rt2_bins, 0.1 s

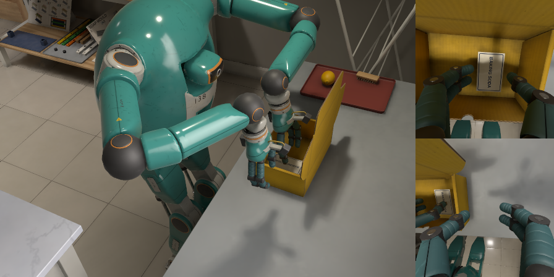R 436 -206 953, 14 13 -98, 2 -99 -13, 50, tips 0 -35 146, 12 33 147, -12 33 147. L 434 -22 876, 24 0 -97, 1 -100 0, 58, tips 0 47 146, 12 -26 146, -12 -30 147. Base. Camera 748 -956 1835, -40 62 -68, 88 48 -8

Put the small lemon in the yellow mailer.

0 128 128 128 128 128 128 153 128 128 128 128 128 128 128 128 128 130 144 136 129 129 143 108 128 127 128 128 127 128 128 128 128 128 128 128
